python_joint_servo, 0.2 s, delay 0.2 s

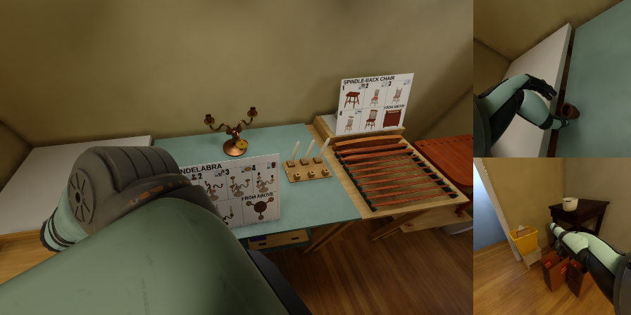R joints -28 44 44 99 55 -54 89, 277 -707 337, 74 6 -67, 8 -100 0, 0, tips 54 81 67, 19 68 88, 4 70 94. L joints -41 30 29 86 27 -67 103, -23 669 78, 0 -1 -100, 31 -95 1, 45, tips 13 -11 105, 20 -68 106, 5 -68 105. Torso joints 418. Base. Head 54 50. Camera 36 62 787, 37 52 -77, 81 -59 0
right.servo_j([-0.481, 0.770, 0.768, 1.724, 0.965, -0.934, 1.556])
right.gripper.move(0.000)
right.move_thumb(0.054, 0.081, 0.067)
right.move_index(0.019, 0.068, 0.088)
right.move_middle(0.004, 0.070, 0.094)
left.servo_j([-0.720, 0.516, 0.505, 1.493, 0.471, -1.170, 1.794])
left.gripper.move(0.045)
left.move_thumb(0.013, -0.011, 0.105)
left.move_index(0.020, -0.068, 0.106)
left.move_middle(0.005, -0.068, 0.105)
torso.move(0.418)
base.move(0.000, 0.000, 0.000)
head.move(0.943, 0.873)

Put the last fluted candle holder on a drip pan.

left.servo_j([-0.710, 0.514, 0.500, 1.474, 0.451, -1.153, 1.794])
head.move(0.942, 0.873)
